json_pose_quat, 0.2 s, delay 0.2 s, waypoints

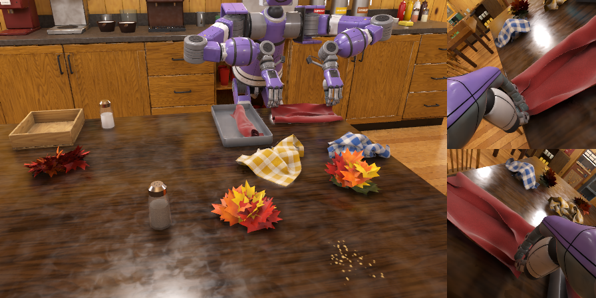R 434 -83 792, 0 0 -100, 100 6 0, 0, tips 15 46 121, 21 56 124, 4 55 124, -12 53 122. L 451 149 788, 1 0 -100, -100 5 -1, 0, tips 16 -42 122, 21 -56 125, 4 -55 124, -13 -52 122. Base. Camera 1755 -535 1258, -88 16 -44, 18 98 0
{"right": {"position": [0.434, -0.083, 0.792], "rotation": [0.000, -0.687, -0.726, -0.002], "gripper": 0.000, "thumb": [0.015, 0.046, 0.121], "index": [0.021, 0.056, 0.124], "middle": [0.004, 0.055, 0.124], "ring": [-0.012, 0.053, 0.122]}, "left": {"position": [0.451, 0.149, 0.788], "rotation": [0.002, -0.689, 0.724, -0.003], "gripper": 0.000, "thumb": [0.016, -0.042, 0.122], "index": [0.021, -0.056, 0.125], "middle": [0.004, -0.055, 0.124], "ring": [-0.013, -0.052, 0.122]}, "base": [0.000, 0.000, 0.000]}

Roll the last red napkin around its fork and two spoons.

{"right": {"position": [0.451, -0.084, 0.810], "rotation": [-0.005, -0.687, -0.727, -0.006], "thumb": [0.017, 0.054, 0.118], "index": [0.020, 0.048, 0.122], "middle": [0.005, 0.052, 0.123], "ring": [-0.012, 0.052, 0.122]}, "left": {"position": [0.466, 0.148, 0.801], "rotation": [0.004, -0.690, 0.724, -0.006], "thumb": [0.017, -0.054, 0.118], "index": [0.021, -0.047, 0.122], "middle": [0.004, -0.053, 0.122]}, "base": [0.000, -0.001, 0.000]}
